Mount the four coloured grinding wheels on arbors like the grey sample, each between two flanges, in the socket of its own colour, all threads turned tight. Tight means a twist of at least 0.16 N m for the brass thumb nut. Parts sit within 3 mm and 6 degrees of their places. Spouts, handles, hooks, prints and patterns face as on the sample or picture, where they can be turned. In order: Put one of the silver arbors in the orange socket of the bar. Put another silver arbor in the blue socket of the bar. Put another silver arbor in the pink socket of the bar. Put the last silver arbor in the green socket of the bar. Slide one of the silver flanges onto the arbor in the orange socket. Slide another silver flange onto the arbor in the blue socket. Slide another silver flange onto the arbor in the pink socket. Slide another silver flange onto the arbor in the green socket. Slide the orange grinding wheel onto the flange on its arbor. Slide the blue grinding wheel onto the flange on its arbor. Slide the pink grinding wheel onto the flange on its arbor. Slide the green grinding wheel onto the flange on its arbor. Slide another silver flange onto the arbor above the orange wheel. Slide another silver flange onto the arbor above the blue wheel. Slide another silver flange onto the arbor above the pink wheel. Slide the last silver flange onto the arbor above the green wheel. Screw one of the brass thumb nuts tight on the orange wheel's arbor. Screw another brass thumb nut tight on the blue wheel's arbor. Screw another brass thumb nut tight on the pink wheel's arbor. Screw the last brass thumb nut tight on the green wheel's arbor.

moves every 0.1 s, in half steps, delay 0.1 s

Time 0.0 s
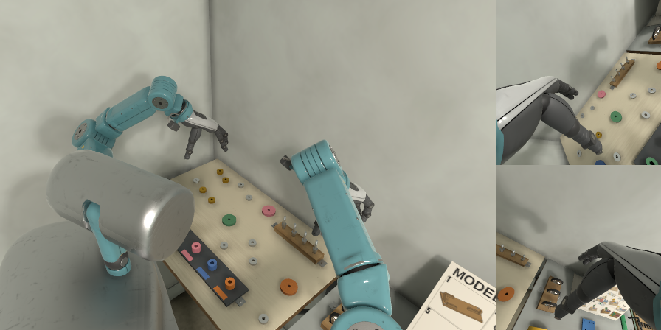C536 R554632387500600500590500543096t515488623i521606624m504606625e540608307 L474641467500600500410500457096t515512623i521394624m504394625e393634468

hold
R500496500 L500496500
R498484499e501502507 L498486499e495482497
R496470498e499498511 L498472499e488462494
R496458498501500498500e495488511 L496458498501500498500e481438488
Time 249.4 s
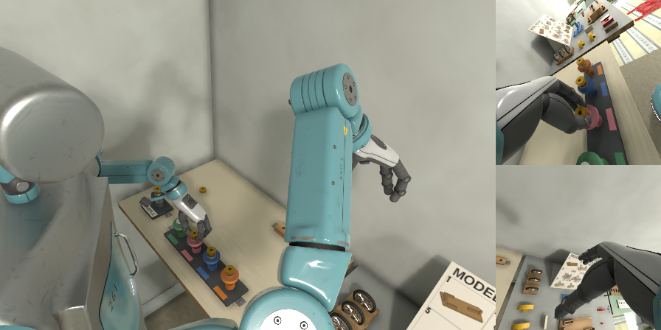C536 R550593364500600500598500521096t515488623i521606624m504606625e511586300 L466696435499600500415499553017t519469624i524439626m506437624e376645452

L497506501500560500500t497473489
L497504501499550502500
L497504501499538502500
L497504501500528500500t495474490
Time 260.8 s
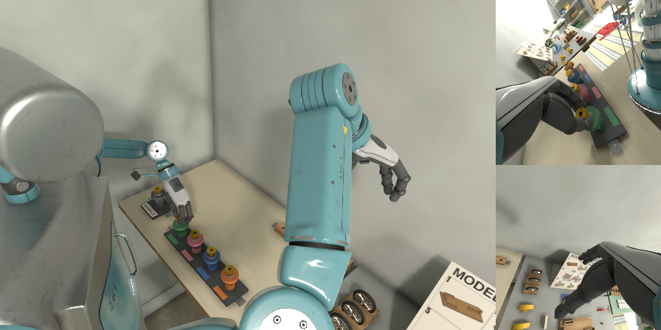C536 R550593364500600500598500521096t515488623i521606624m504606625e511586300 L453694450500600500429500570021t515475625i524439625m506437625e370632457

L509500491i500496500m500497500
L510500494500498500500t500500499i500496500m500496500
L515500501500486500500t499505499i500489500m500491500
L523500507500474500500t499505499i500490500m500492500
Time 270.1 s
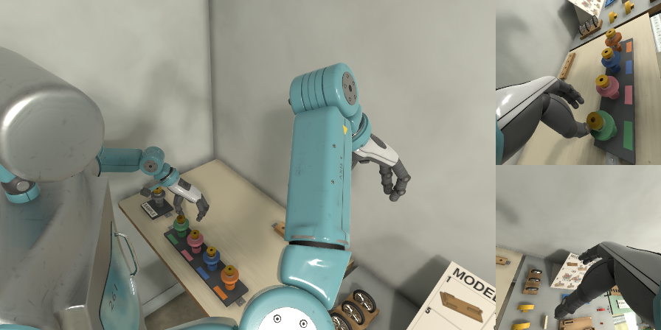C536 R550593364500600500598500521096t515488623i521606624m504606625e511586300 L461695454499600500400499508039t512480624i524426625m506426625e367639450

L511500488t507495500
L507500486t508497500
L504500484
L500500482t507502501
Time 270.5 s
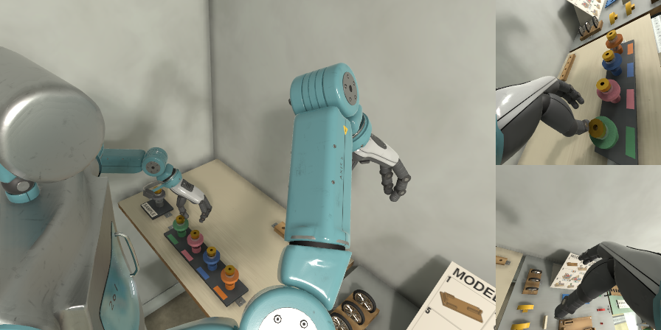C536 R550593364500600500598500521096t515488623i521606624m504606625e511586300 L463695452499600500400499508033t515474623i524426625m506426625e369640450

L499502484t505505501
L496502487t504506501
L493502487t502508501
L488502487t501508501
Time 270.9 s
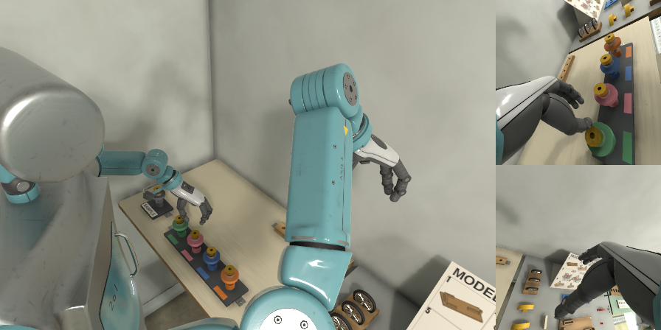C536 R550593364500600500598500521096t515488623i521606624m504606625e511586300 L464695450499600500400499508033t519474624i524426625m506426625e368641449

L488502489t500509501
L486504493t499509501
L485504494t498510501
L483504498t497510501
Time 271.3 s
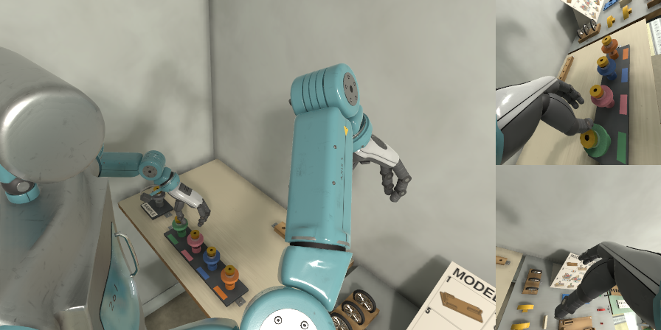C536 R550593364500600500598500521096t515488623i521606624m504606625e511586300 L462695448500600500400500508036t519477624i524426625m506426625e366641447

L484504501t497510501
L483504503t496510500
L484502505t494508500
L487502507
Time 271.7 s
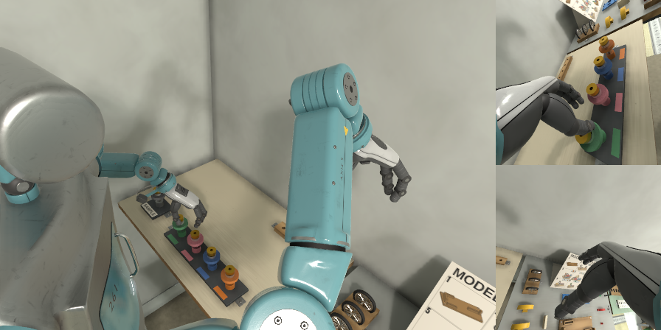C536 R550593364500600500598500521096t515488623i521606624m504606625e511586300 L459695447499600500400499508042t519483625i524426625m506426625e364639446

L487500507t494503500
L490500511t494501500
L492500512t495499499
L495502511t497497499
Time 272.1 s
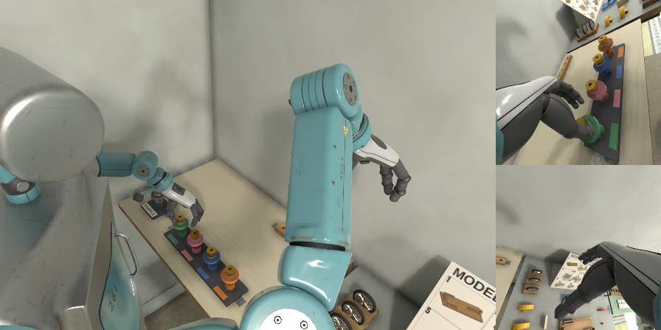C536 R550593364500600500598500521096t515488623i521606624m504606625e511586300 L457695449499600500400499508047t514488625i524426625m506426625e363638445

L497502510t499496499
L501500512t499495500
L503500513t500495500
L504500513t499494500
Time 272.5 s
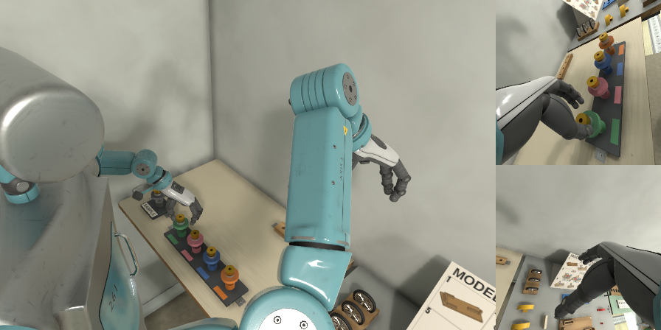C536 R550593364500600500598500521096t515488623i521606624m504606625e511586300 L456695451499600500400499508044t514485624i524426625m506426625e363637446

L507500513t499494500
L511500510t499494499
L512500508t499493499
L512500506t500492499
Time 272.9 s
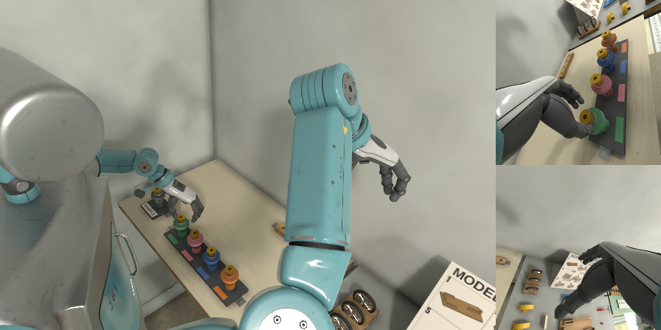C536 R550593364500600500598500521096t515488623i521606624m504606625e511586300 L457695453499600500400499508044t514485625i524426625m506426625e364637448

L514500503
L516498499t501491499
L515498497t502491499
L514500494t504491499
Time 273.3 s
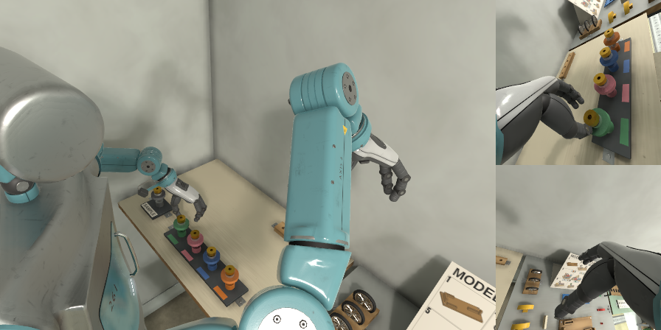C536 R550593364500600500598500521096t515488623i521606624m504606625e511586300 L460695454499600500400499508042t512483624i524426625m506426625e366638449

L514500491t505491499
L514498489t506490499
L516498490t507488499
L515498488t508486499
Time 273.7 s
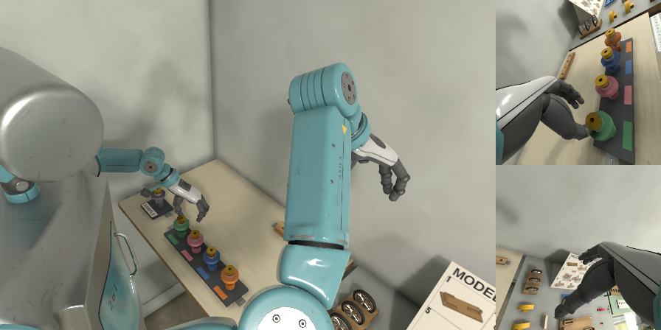C536 R550593364500600500598500521096t515488623i521606624m504606625e511586300 L461696454499600500400499508045t510486624i524426625m506426625e368639450

L511500483t509485499
L508500480t510483499
L504500502t513482499
L502498505t515480498
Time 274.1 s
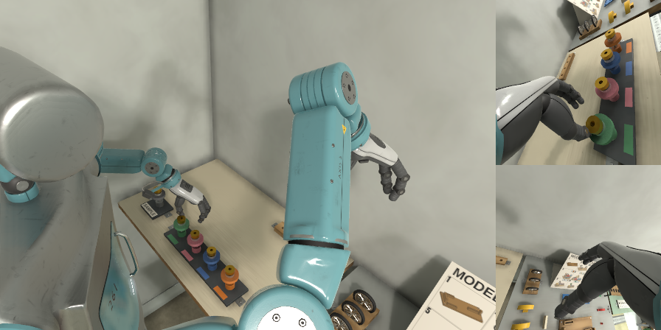C536 R550593364500600500598500521096t515488623i521606624m504606625e511586300 L462696453499600501400499509046t508487624i524426625m506426625e368639451

Lt515482498
hold
Lt498506501
Lt493512502
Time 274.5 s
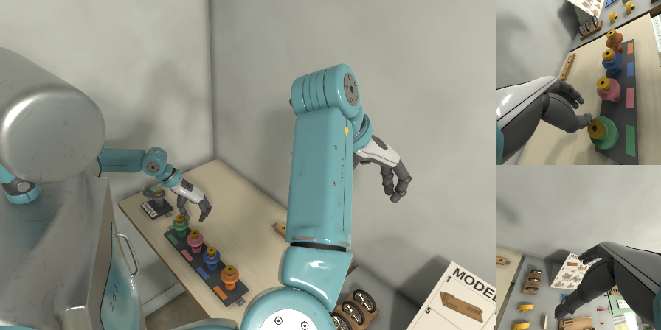C536 R550593364500600500598500521096t515488623i521606624m504606625e511586300 L463695453499600500400499508026t523467623i524426625m506426625e368639451

L511500497t492513502
L526498489t494512501
L524496474t495509500
L506496458t498503500
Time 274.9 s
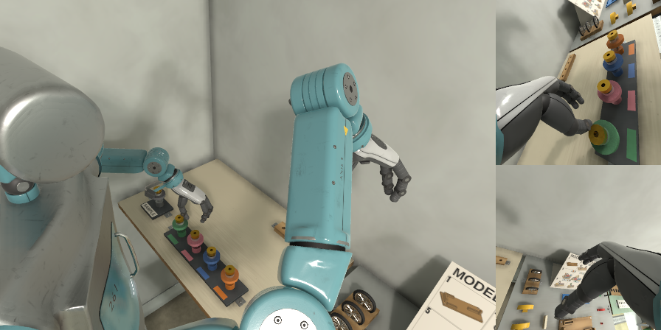C536 R550593364500600500598500521096t515488623i521606624m504606625e511586300 L466695452499600500400499508040t515481624i524426625m506426625e371641452

L481498454t500499500
L460500464
L448500482
L445500506499500497500t501499500
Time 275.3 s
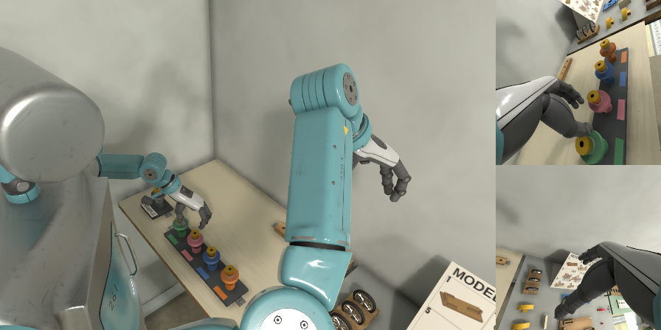C536 R550593364500600500598500521096t515488623i521606624m504606625e511586300 L461695444499600500400499508040t514481624i524426625m506426625e364640446

L456502525t501500500
L474502538e482478495
L489502535e496498495
L496502525e500512491
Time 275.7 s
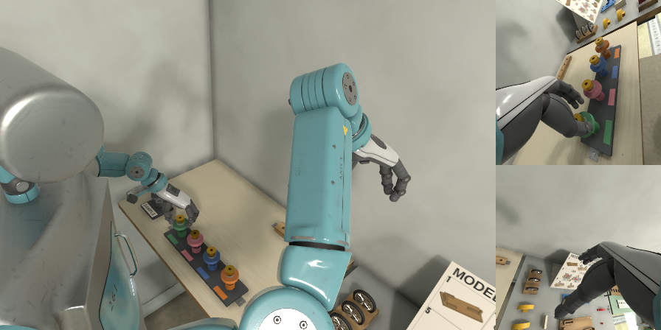C536 R550593364500600500598500521096t515488623i521606624m504606625e511586300 L453695449500600500400500508040t515481624i524426625m506426625e359635443

L498500513
hold
hold
hold
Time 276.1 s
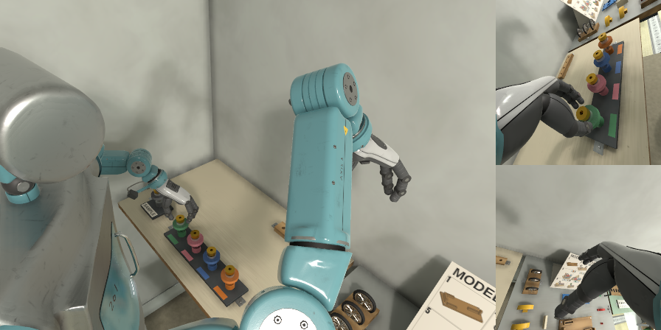C536 R550593364500600500598500521096t515488623i521606624m504606625e511586300 L453695451500600499400500508040t515481624i524426625m506426625e359636443

Lt500495500i500505500m500505500
L500500500500498500500
Lt500495500i500505500m500505500
L498500499500500500500t500496500i500505500m500505500
Lt500496500i500505500m500505500
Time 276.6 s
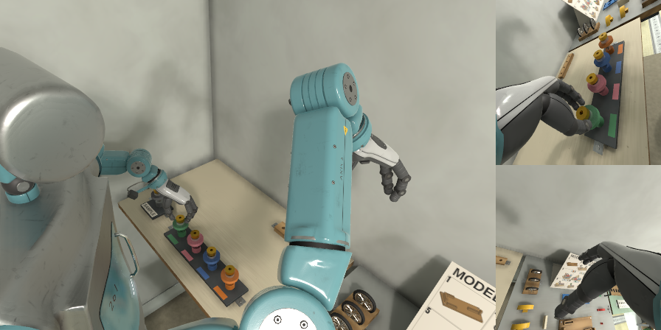C536 R550593364500600500598500521096t515488623i521606624m504606625e511586300 L453695451500600499400500507030t515476624i524431625m506431625e359636442

Lt500496500i500505500m500505500
Lt500496500i500505500m500505500
L500502500t499500500i500505500m500501500
L500504500t500494498i499502499m500503498
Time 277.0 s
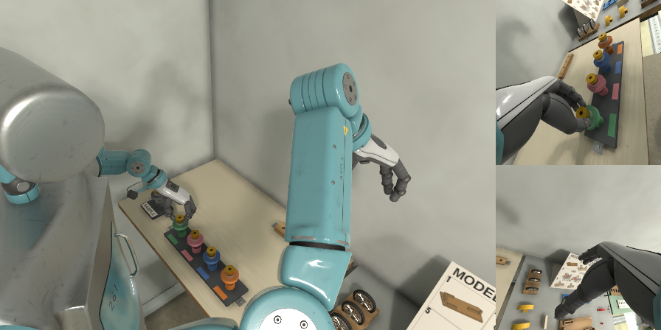C536 R550593364500600500598500521096t515488623i521606624m504606625e511586300 L453695451500600499400500507022t515473625i524437626m506436626e359636442

L500506500500504500500t501482494i498507497m500508496
L500508500500516500500t503472490i498511496m499512495
L499508502500532500500t502478493i499509497m499510496e514490525
L499508502500552500500t502477492i499511496m499511495e524490537
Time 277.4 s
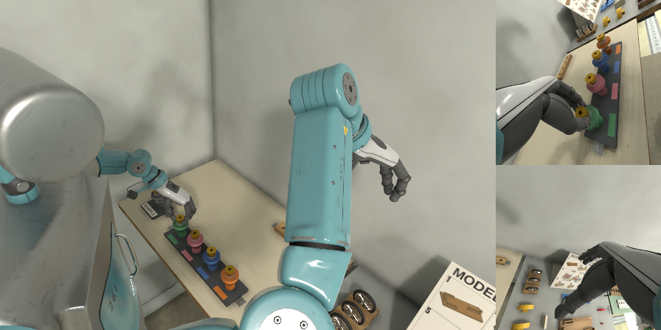C536 R550593364500600500598500521096t515488623i521606624m504606625e511586300 L453696451500600500401501515018t516471624i524438625m506437625e360635445

L499506502500568500500t502475491i498512496m500513495e535480554
L499506502499574502500t501471489i498514495m500513495
L500506500499570502500t499471489
L498506499500560500500m500511496
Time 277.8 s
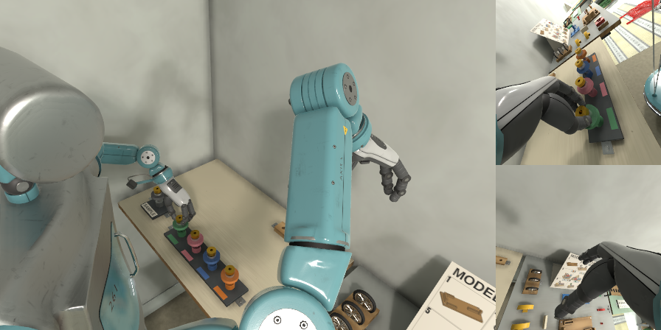C536 R550593364500600500598500521096t515488623i521606624m504606625e511586300 L453696452500600500418500557018t519471624i524437625m506439624e368630457

L496506498500550500500t497471489m500509496
L497504496499538502500
L497504496499530502500
Lt494473489i496516495
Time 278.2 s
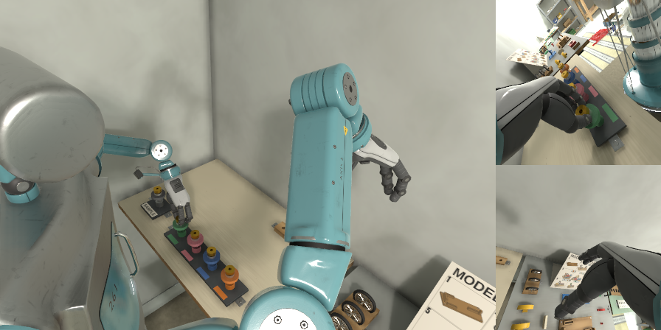C536 R550593364500600500598500521096t515488623i521606624m504606625e511586300 L453696452500600500440500580016t521469624i525437625m505440624e375629462

L496504498500508500500
hold
hold
Lt493473489i498517494
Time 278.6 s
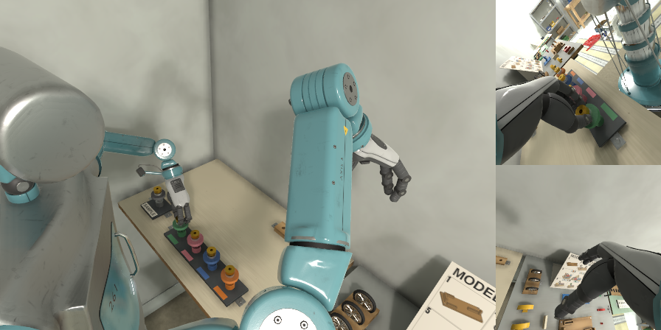C536 R550593364500600500598500521096t515488623i521606624m504606625e511586300 L453696452500600500444500583016t521469624i524436626m505440624e375629462

L497504496499506502500
L497504496499514502500t492473489
L497504496500516500500
hold
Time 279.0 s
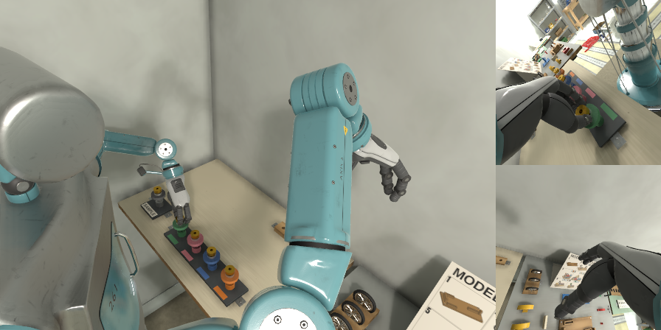C536 R550593364500600500598500521096t515488623i521606624m504606625e511586300 L453696452500600499448500586016t520469624i525437625m505440624e377628464

Lt491473489i496516494m501508497
hold
hold
hold
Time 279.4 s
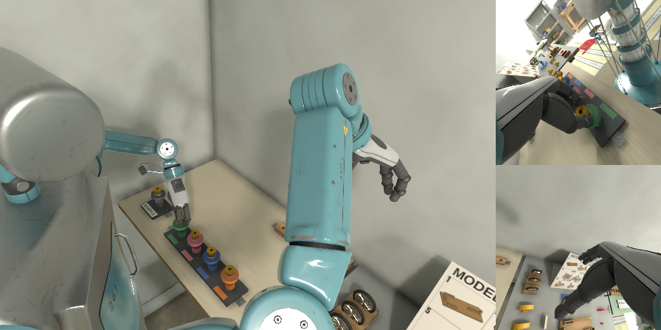C536 R550593364500600500598500521096t515488623i521606624m504606625e511586300 L453696452500600500450500587016t518470624i524437625m505440624e377628464

L500500500500500500500
hold
hold
hold
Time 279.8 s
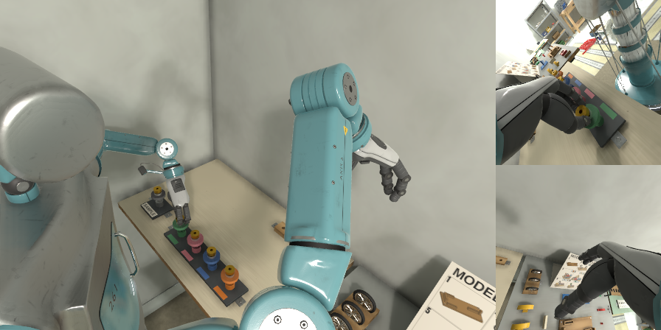C536 R550593364500600500598500521096t515488623i521606624m504606625e511586300 L453696452500600500450501586017t516470624i524436625m505439624e377628464

L498504499499476502500t496482494i498511497m501506498
L499506497499450502500t499496499i500503500m500502500
L498504499502436501500t501501500i500499500m500499500
L499504497502438501500t502501500i499498500
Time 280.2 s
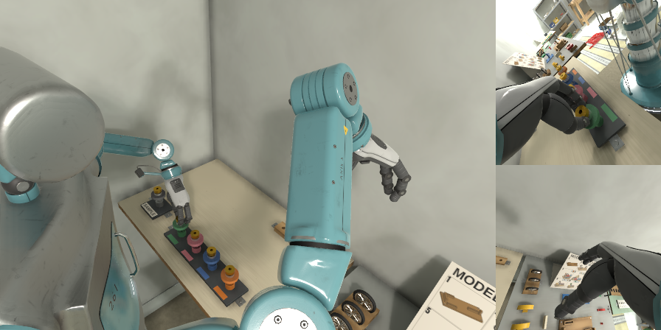C536 R550593364500600500598500521096t515488623i521606624m504606625e511586300 L453696451500600499431500573019t514472624i525437626m505438625e370630458

L508500493500458500500t502501500i499497500m500498500
L514496489t501501500i500497500m500498500
L514494491t501505500i500494500m500493501
L506496496t500506499i500493499m501491500
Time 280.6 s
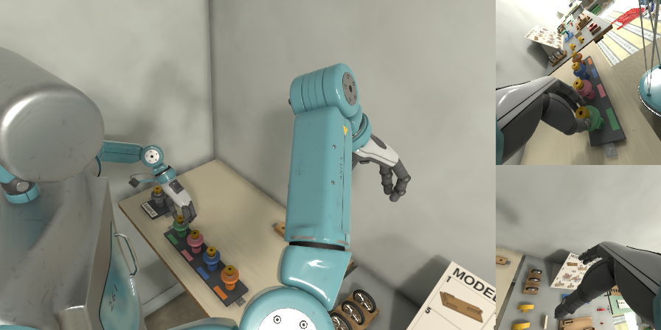C536 R550593364500600500598500521096t515488623i521606624m504606625e511586300 L454696450500600500416500554027t515477625i524433626m505436625e368632455

L496496503m501493500
L488492510i500497500m501496500
L489476512500496500500t500499500e487502486
L493460514500492500500e486510479
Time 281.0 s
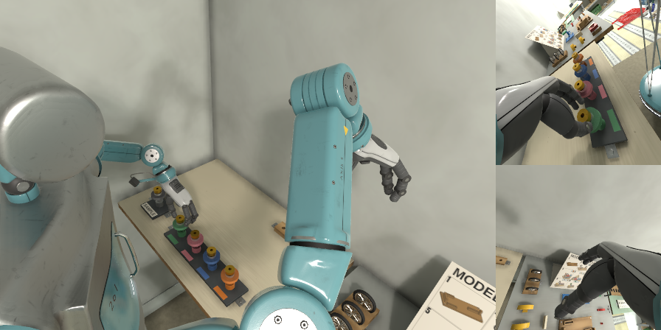C536 R550593364500600500598500521096t515488623i521606624m504606625e511586300 L453694451500600500416500554039t515481624i524426625m506428625e366631454

L493454528500482500500e484516474
L489454544500472500500e485524468
L484458553500466500500e486518470
L484460557500462500500
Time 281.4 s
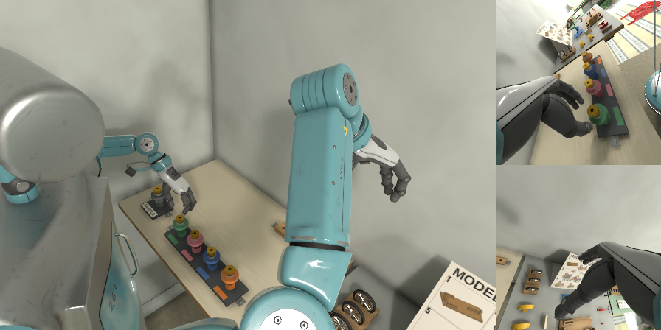C536 R550593364500600500598500521096t515488623i521606624m504606625e511586300 L451684458500600499409501541038t515480624i524426625m506427625e363635448

L484464557499462502500
L486466558500462500500e496510487
L484470557502462501500e503524481
L484472557502462501500e505520487
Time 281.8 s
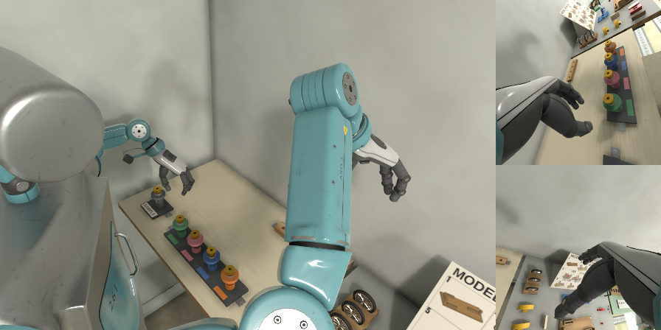C536 R550593364500600500598500521096t515488623i521606624m504606625e511586300 L448677470501600499401501514038t515480624i524426625m506427625e362637445

L485478555500462500500
L487484552500464500500
L490494542500472500500
L492504529500482500500
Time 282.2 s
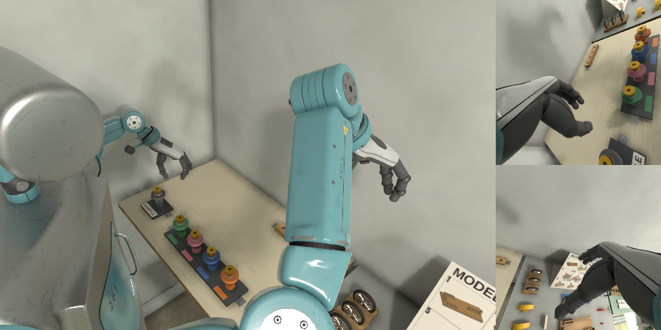C536 R550593364500600500598500521096t515488623i521606624m504606625e511586300 L445673481500600499401500488038t515480624i524426625m506427625e362638444

L496506516502490501500
hold
hold
hold
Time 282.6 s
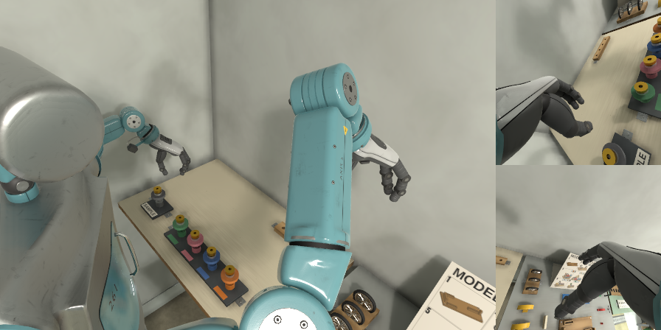C536 R550593364500600500598500521096t515488623i521606624m504606625e511586300 L445674484500600500402500481038t515480624i524426625m506427625e362639444

hold
hold
hold
hold
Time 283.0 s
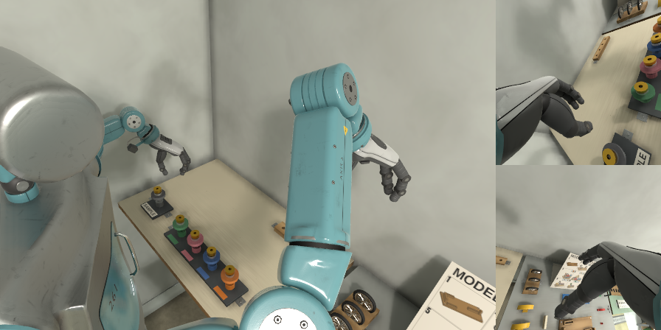C536 R550593364500600500598500521096t515488623i521606624m504606625e511586300 L445674484500600500402500482038t515480624i524426625m506427625e362639444

hold
hold
hold
hold
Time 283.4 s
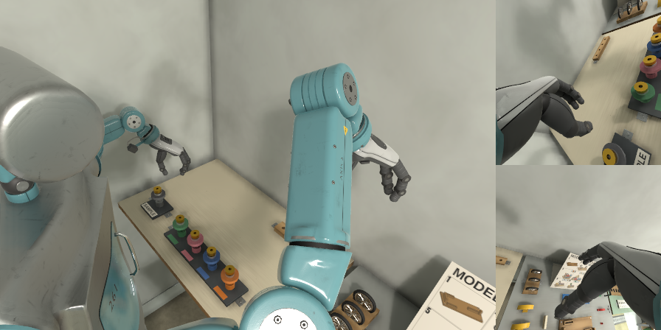C536 R550593364500600500598500521096t515488623i521606624m504606625e511586300 L445674484500600500402500482038t515480624i524426625m506427625e362639444

done
